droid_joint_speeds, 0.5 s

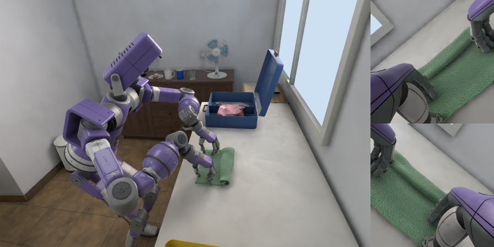R joints 92 45 -69 124 39 -84 64, 499 -97 19, -1 0 -100, 99 15 -1, 29, tips 15 25 125, 21 69 125, 4 69 126, -13 69 121. L joints 99 41 -78 124 39 -85 73, 496 69 19, -1 0 -100, -99 12 1, 28, tips 14 -26 125, 21 -69 125, 4 -69 125, -13 -69 122. Torso joints 341. Base. Camera 631 -801 690, -24 84 -49, 97 23 -7

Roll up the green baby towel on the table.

[-0.02, 0.00, -0.01, -0.02, -0.02, 0.02, 0.00, 0.70, 0.000, 0.000, 0.000, 0.000, 0.000, 0.000, 0.000, 0.000, 0.000, 0.000, 0.000, 0.000, -0.02, 0.00, -0.01, -0.02, -0.02, 0.02, 0.00, 0.69, 0.000, 0.000, 0.000, 0.000, 0.000, 0.000, 0.000, -0.002, 0.000, 0.000, 0.000, 0.000, 0.000, 0.000, 0.000, 0.000]
